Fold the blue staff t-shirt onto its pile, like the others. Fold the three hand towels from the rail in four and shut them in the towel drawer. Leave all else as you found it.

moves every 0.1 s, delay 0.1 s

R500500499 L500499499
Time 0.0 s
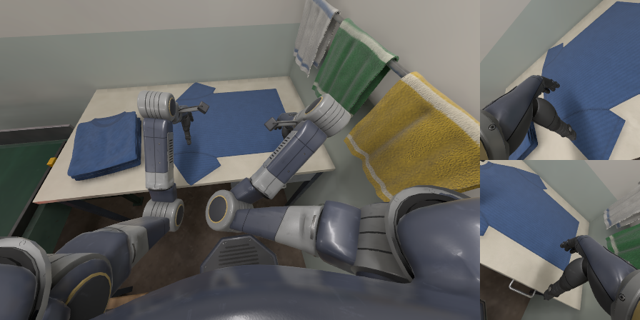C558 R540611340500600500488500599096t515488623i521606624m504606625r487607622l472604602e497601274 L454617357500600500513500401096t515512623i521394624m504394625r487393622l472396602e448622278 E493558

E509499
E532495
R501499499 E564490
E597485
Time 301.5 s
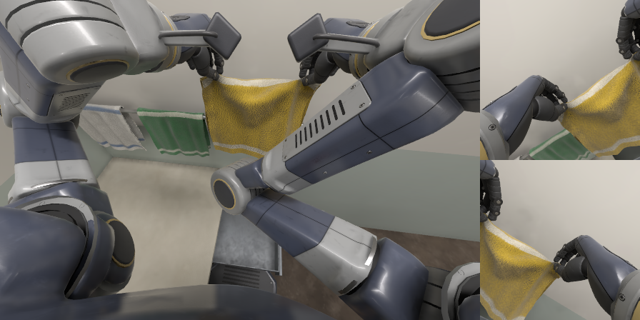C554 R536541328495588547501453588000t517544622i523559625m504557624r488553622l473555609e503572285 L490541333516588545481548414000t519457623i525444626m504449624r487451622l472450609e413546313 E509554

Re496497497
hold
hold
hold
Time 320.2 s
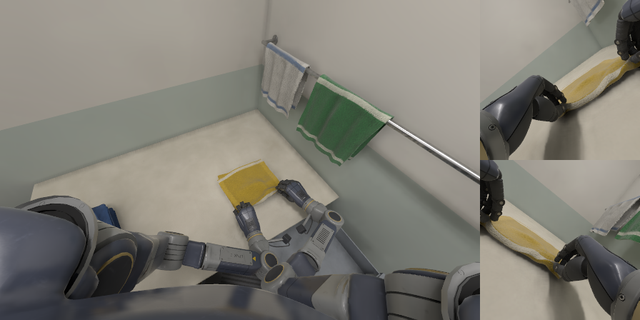C554 R550675330461577551456436563002t517541623i521559626m504557625r488557622l473559609e531630242 L509674309480577561529564428000t516459623i522442626m504444625r487445622l472443609e452633263 E509554

R500498498t498490501i500504500m500504501r500504500 L501498498i499496499m500494500r500495499l500494500e501500500
R501498497t499494500i500505500m500504500r500505500l500505500 L501498496t500508500i500494500m500494500r500493500l500492500
R502497494t500496500i500504500m500504500r500505500l500505500 L502497494t500502500i500497500m500498500l500495500
R502496493i500504500m500504500r500505500l500505500 L503496494t500503500i500495500m500496500r500494500l500494500
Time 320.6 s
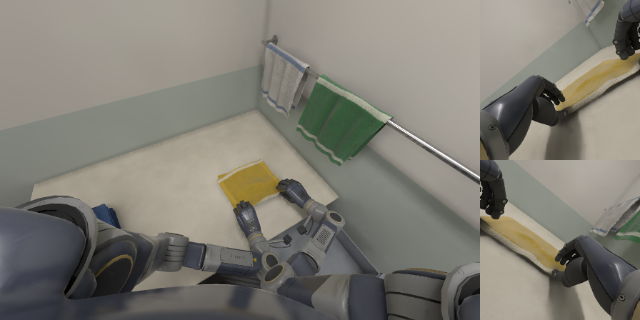C554 R551674329461577551456436563020t515529624i521564625m504564625r488564622l473566609e530629242 L510674307480577561529564428020t515471625i521437625m504436625r487437622l472435609e453633264 E509554

R502495494t500496500i500504500m500504500r500504500l500504500 L502496494t500503500e503500500
R503495494i500503500m500504500r500503500l500503500 L502496494t500505500i500495500m500495500r500496500l500495500e502501497
R503496494i500503500r500502500l500502500 L502496494m500497500r500497500e502501497
R502497497 L501497496501501500500e498501494
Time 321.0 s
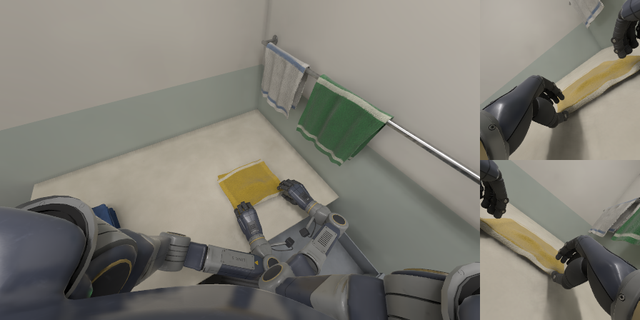C554 R552672327461577551456436563029t514525624i521568625m504569625r488569622l473571609e529629242 L511672305480577561529564429028t515475625i521432625m504432625r487431622l472429609e454634263 E509554

R501496499t501498500m500501500r500502500l500502500 L498498498501502500500t500502500i500499500m500499500r500498500l500499500e493502487
R501495500r500501500 L495498498500504501500t500501500m500499500
R502493501t500497500i500502500m500502500r500502500l500502500 L494495496500506500500t500502500i500498500m500498500r500498500l500498500
R502490501500499500500 L495492494501509499500m500498500
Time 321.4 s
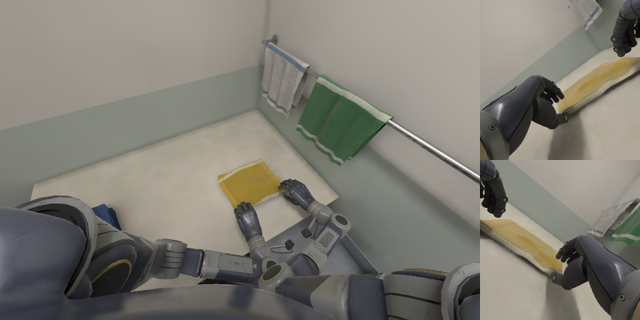C554 R552670326461577550456436563032t515523624i521570625m504570625r487571622l473573609e529629241 L510671304482577562525564427032t515477625i521430625m504430625r487429622l472428609e448634251 E509554

R503489500499499500500t500497500i500503500m500503500r500503500l500503500 L493491494502511500500t500503500i500497500m500497500r500498500l500497500
R503489500m500502500r500502500l500502500 L490492495502512501500
R502489501500499499500t500498501i500502501m500502500r500503500l500503500 L490493496502512500500t500503500i500498500m500497500r500497500l500497500
R501490501500499499500i500501500 L490494496501511500500
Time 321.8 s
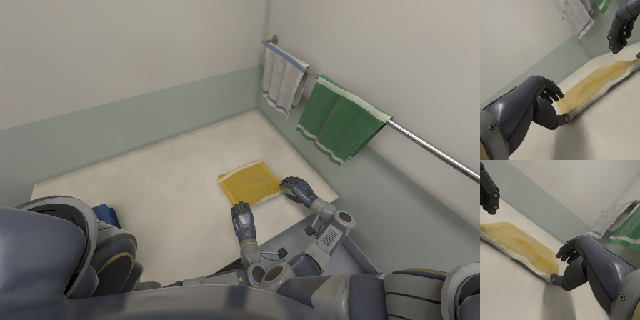C554 R554666327461578549455437563038t515520624i521573625m504573625r487574622l473575609e531630242 L507667303492576565513565425038t515479625i521427625m504427625r487427622l472424609e439629228 E509554

R500491500499499500500t500498500i500502500m500502500r500502500l500502500 L490494495501511500500t500503500i500498500m500498500r500497500l501498500
R500493500m500502500 L491494495502511500500i500498500
R500495499499500499500t500498500i500502500m500502500r500502500l500502500 L491495495501511500500i500498500m500498500l500498500
R499496499498502499500 L491495496499510500500
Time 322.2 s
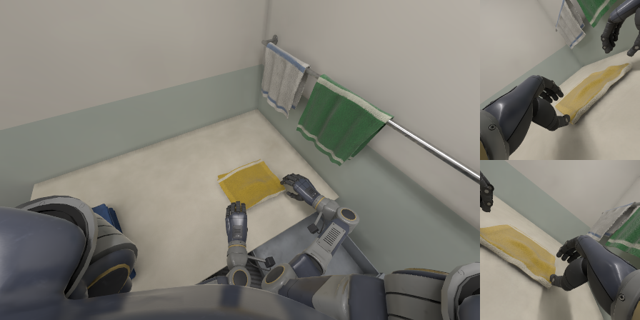C554 R554662328461579548454438564042t515518624i521575625m504575625r487576622l473578609e531630241 L504665301503575566499566425043t515482625i521425625m504424625r487424622l473422609e429623220 E509554

R498496500496505500500i500501500m500501500 L491496498497509501500t501501500i500499500r500499500
R495497501494509500500t500499500i500501500 L490497501495508501500
R492498501493511500500i500501500m500501500l500501500 L488497503493508501500t500501500i500499500l500499500
R489498500493512500500 L487496506492507502500
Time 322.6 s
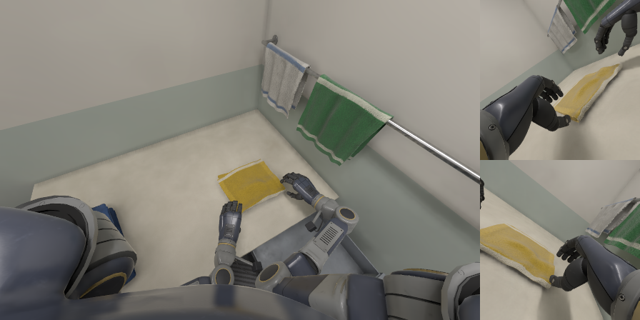C554 R553661328466582546460443572045t515517624i521577625m504577625r487577622l473579609e522625243 L500663301511579560488561422045t515483625i521424625m504423625r487423622l472421609e421617215 E509554

R487498500493512500500t500499500i500501500m500501500r500501500 L486496509492507502500t500501500i500499500m500499500r500499500
R484499501493512500500 L484497512492507502500
R482498502493512500500i500501500l500501500 L483497515492507502500t500501500i500499500l500499500
R479498502493511500500 L482496518493507502500
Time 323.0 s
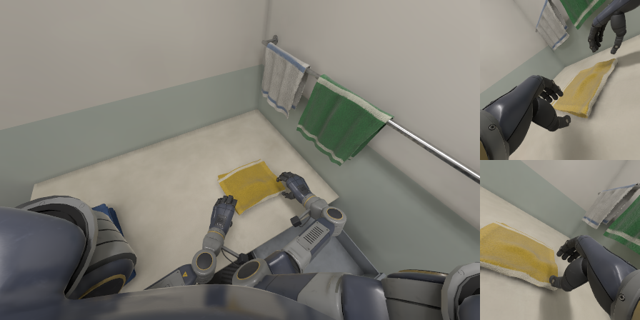C554 R547661328474587542475452584046t515516624i521577625m504578626r487578622l473580609e508615243 L493663305515587548477550417046t515484625i521423625m504422625r487422622l472420609e419613211 E509554

R476498502493511500500t500499500m500501500r500501500 L481496520493507502500t500501500m500499500r500499500
R474498502493512500500 L480497523493507501500
R471498503492512500500i500501500r500501500l500501500 L479497525492508501500t500501500i500499500l500499500
R469499503492512500500 L477498527492507502500e454488558
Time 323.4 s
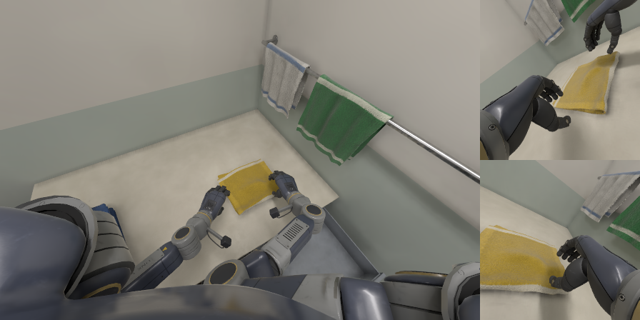C554 R536660329480591536491462592048t515516624i521578625m504578626r487579622l472581609e494600241 L485661314518591536466540415048t515485625i521422625m504421625r487421622l472419609e407612224 E509554

R468499504493512500500t500499500i500501500m500501500r500501500 L477498529492507502500t500501500m500499500r500499500e456479562
R466499503493511500500 L477498531492507502500e460470564
R464499503493511500500i500501500r500501500l500501500 L477497533493507502500t500501500i500499500e467462563
R463499503493512500500 L476497535493507502500e475457560
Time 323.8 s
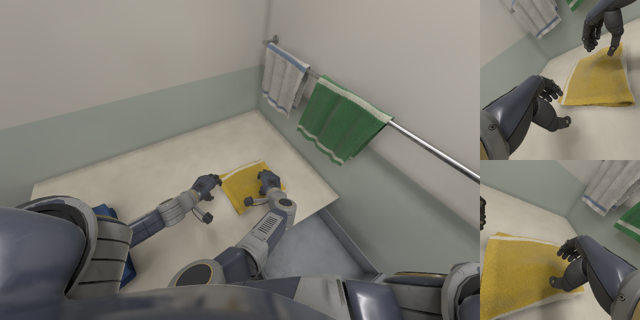C554 R522660331486595528508473596049t514515624i521579625m504579626r487580622l472581609e486580241 L474661327518596522455528415050t515485625i521421625m504421625r487421622l472419609e390599252 E509554

R462498503493511500500t501499500m500501500r500501500 L476497536493507502500t500501500r500499500l500499500e484457553
R469498502495509500500 L481497530494505501500e493473533
R476498501496507500500 L485497523496503500500e500493513
R479499500496506500500 L487498518497503501500e502502505
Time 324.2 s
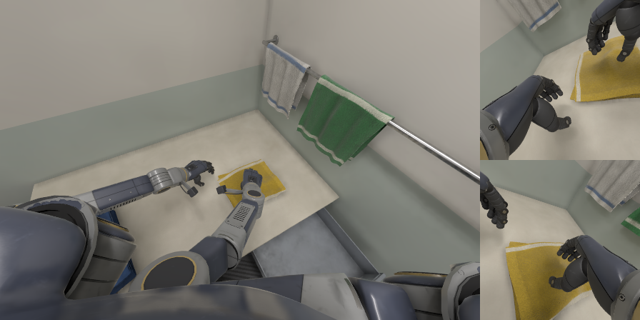C554 R507660331490597521523481595051t515514624i521579625m504580626r487580622l472582609e483565241 L464660341518598511447519417051t515486625i521421625m504421625r487420622l472418609e386586267 E509554

R481499500497506500500 L489499516497503501500e503503506
R489500500 L494500509498502500500e502502505
R497500500499501500500 L498499502499501500500e501501502
hold
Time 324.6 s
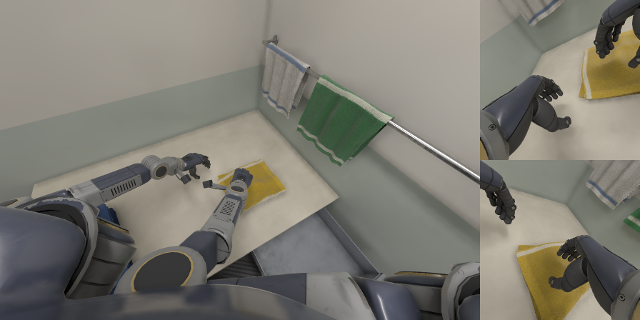C554 R500660332491598518529485594051t515514624i521579625m504580626r487580622l472582609e483562243 L460660347517598506444515419051t515486625i521421625m504421625r487420622l472418609e387587269 E509554

Ri500501500e500497505 L501499499i500499500m500499500e500500500
R492499500499502500500 L495500507499502501500e502501505
R481499501497505500500 L488500517497503501500e505506509
R479500501497505500500 L489499518496503500500e506509507
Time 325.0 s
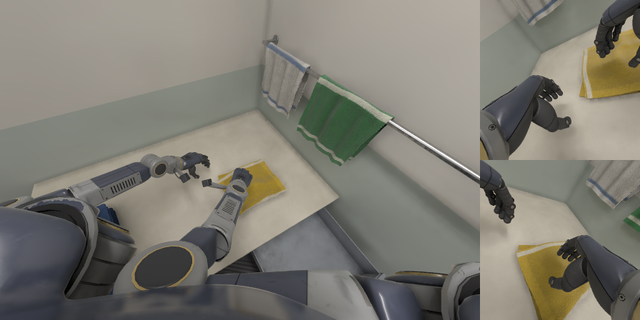C554 R497660333492598517532487594051t515514624i521580625m504580626r487581622l472582609e483561244 L458660350516599504442513420052t515486625i521420625m504420625r487420622l472418609e387588271 E509554

R486500501498503500500 L493499512498502500500e506509504
R495499499 L497499504499501501500e503505501
Le501502500
R501499498
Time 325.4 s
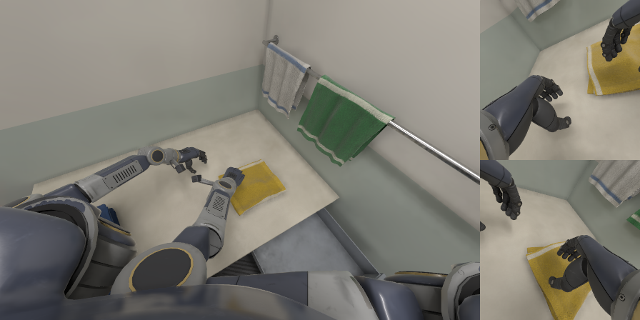C554 R492660333492599514536489593051t515514624i521580625m504580626r487581622l472582609e483561243 L455660354516599500440510421052t515486625i521420625m504420625r487420622l472418609e389591272 E509554

L501499499
hold
R501500500500501500500
hold
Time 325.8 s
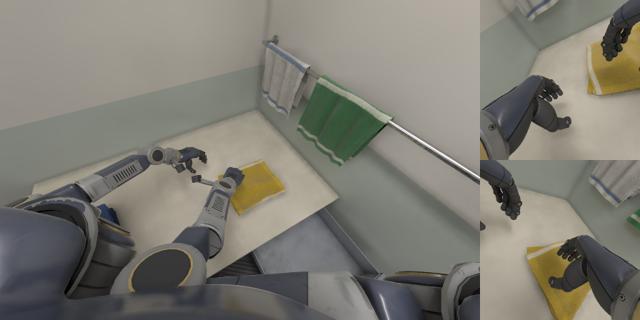C554 R492660333492599514536489593051t515514624i521580625m504580626r487581622l472582609e483561243 L455660354516599501440510421052t515486625i521420625m504420625r487420622l472418609e389591272 E509554

R501499499 L502499499
hold
hold
hold
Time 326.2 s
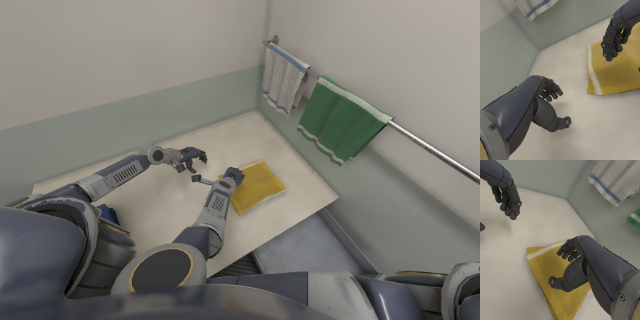C554 R492660333493599514536489593051t515514624i521580625m504580626r487581622l472582609e483561243 L455660354516599501440510421052t515486625i521420625m504420625r487420622l472418609e389591272 E509554

Re500504499
hold
Re500507497
hold
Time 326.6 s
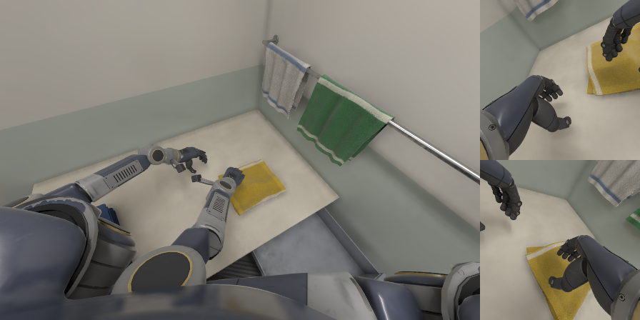C554 R492660333493599514536489593051t515514624i521580625m504580626r487581622l472582609e483562241 L455660354516599501440510421052t515486625i521420625m504420625r487420622l472418609e389591272 E509554

Re500505497
hold
hold
hold
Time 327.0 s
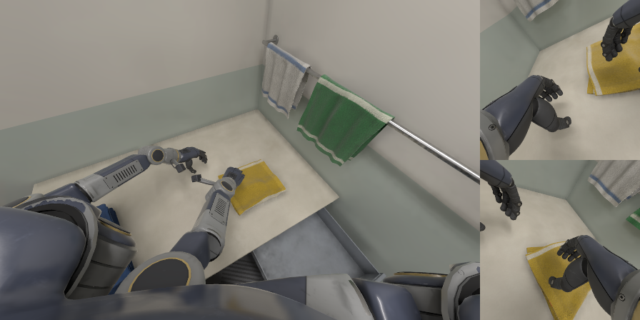C554 R492660333493599514536489593051t515514624i521580625m504580626r487581622l472582609e483563241 L455660354516599501440510421052t515486625i521420625m504420625r487420622l472418609e389591272 E509554

B499501497
B498504488
B496508474
B495513460
B493517449
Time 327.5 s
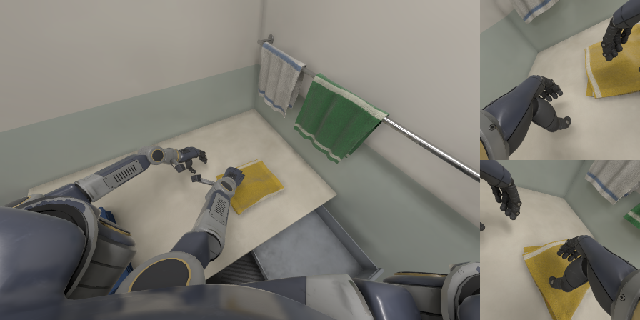C554 R491660333492599514536490593051t515514624i521580625m504580626r487581622l472582609e482563241 L455660354516599501440510421052t515486625i521420625m504420625r487420622l472418609e389591272 E509554

B492519440
B491521433
B490523429
B490523428
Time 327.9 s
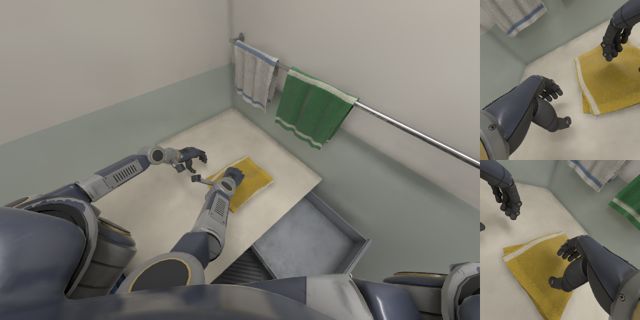C554 R492660333493599514536489593051t515514624i521580625m504580626r487581622l472582609e482563241 L455660355516599500440510421052t515486625i521420625m504420625r487420622l472418609e389591275 E509554

B491522430
B492521435
L501499499 B492519441
B493516450
